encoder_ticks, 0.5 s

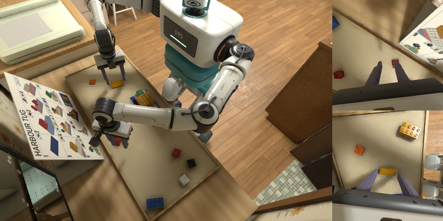R joints 101 48 -102 118 -86 83 -4, 396 -186 53, 0 0 -100, -96 29 0, 74. L joints 88 21 -83 66 -94 96 -99, 573 139 71, 0 0 -100, 59 -81 0, 42. Torso joints 265. Base. Camera 638 489 816, -36 -40 -84, -77 64 2
3196,2591,884,3388,1074,2989,1999,74,3053,2289,1107,2800,976,3135,917,42,265,0,0,2048

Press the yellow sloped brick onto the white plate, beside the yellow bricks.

3175,2587,873,3389,1049,2972,2007,74,3053,2289,1107,2800,976,3135,917,42,265,0,0,2048
